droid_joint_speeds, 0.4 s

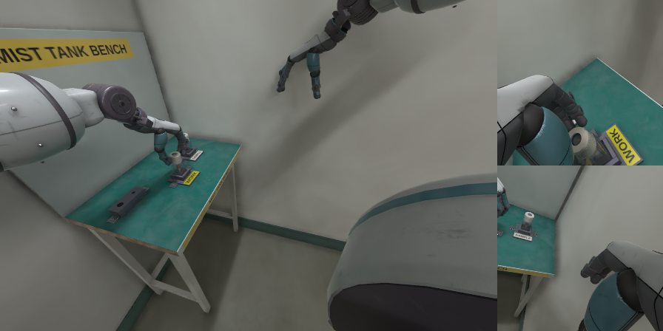R joints 59 138 -38 107 -35 39 158, 517 -658 1104, 0 0 -100, 100 0 0, 119, tips 21 -14 152, 30 130 154, 6 130 155. L joints 134 9 -98 79 100 -48 -1, 774 -268 906, 0 1 -100, -34 94 1, 49, tips 22 -23 153, 34 -93 154, 9 -93 154. Torso joints 289. Base. Camera 232 -65 1252, 52 -60 -61, -75 -66 0

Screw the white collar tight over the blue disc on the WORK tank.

[0.00, 0.00, 0.01, 0.00, -0.01, 0.01, 0.01, 0.00, 0.000, 0.000, 0.000, 0.000, 0.000, 0.000, 0.000, 0.000, 0.000, 0.11, -0.05, -0.09, 0.27, -0.98, -0.28, 1.92, 0.58, 0.000, 0.000, 0.000, 0.000, 0.000, 0.000, 0.000, 0.000, 0.000, -0.002, 0.000, 0.000, 0.000]
